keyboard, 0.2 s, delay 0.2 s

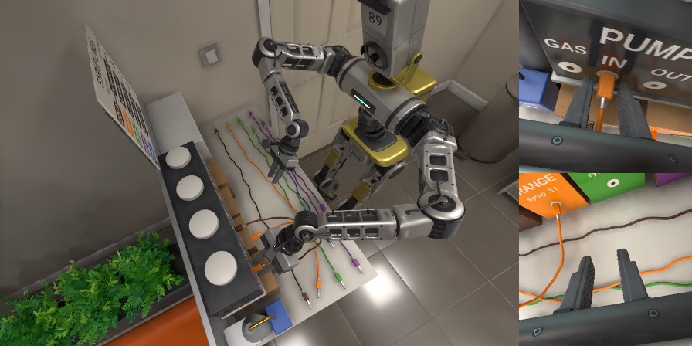R -42 795 461, -45 81 -39, -44 18 88, 27. L -87 738 133, -64 70 -32, -44 0 90, 27. Base. Camera 1821, -10 85 52, 99 12 0

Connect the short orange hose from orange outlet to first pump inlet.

L> d7 w5
